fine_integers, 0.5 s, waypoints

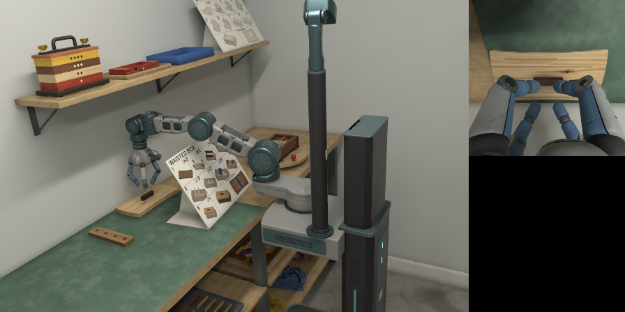R 748 123 100, 7 -2 -100, 71 70 4, 40, tips 0 -29 158, 29 0 158, 0 29 158, -29 0 158. Base. Camera -527 1327 817, 52 -78 -35, -85 -52 -9
74761,12326,10024,11814,28318,179,3968,0,-2940,15765,2888,0,15754,0,2928,15760,-2890,0,15758,0,0,0

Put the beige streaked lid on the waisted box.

74488,12417,4878,11690,28370,182,3964,0,-2967,15803,2945,0,15793,0,2918,15778,-2926,0,15770,17,0,1
